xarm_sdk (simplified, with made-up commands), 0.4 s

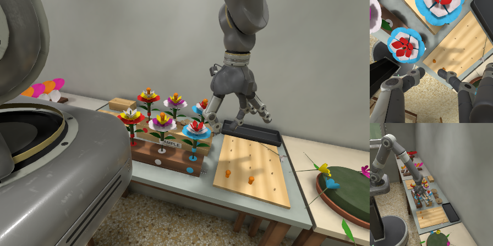R 449 -219 200, 5 -5 -100, 61 -79 7, 30, tips 0 -28 176, 30 124 157, 0 26 178, -30 125 157. Base. Camera -23 -204 451, 85 19 -49, 27 -96 8
arm.set_servo_cartesian([448.5, -219.4, 200.5, 175.9, -0.4, 37.6])
arm.set_gripper_position(168)
arm.move_thumb(0.0, -27.7, 176.0)
arm.move_index(30.3, 124.5, 157.2)
arm.move_middle(0.0, 25.7, 178.3)
arm.move_ring(-30.3, 124.8, 156.7)
base.move(0.0, 0.0, 0.0)

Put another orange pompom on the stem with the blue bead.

arm.set_servo_cartesian([448.2, -257.2, 120.1, 176.0, 0.0, 35.5])
arm.set_gripper_position(166)
arm.move_thumb(0.0, -27.6, 175.9)
arm.move_index(30.3, 124.1, 157.5)
arm.move_middle(0.0, 25.0, 178.3)
arm.move_ring(-30.3, 124.5, 157.3)
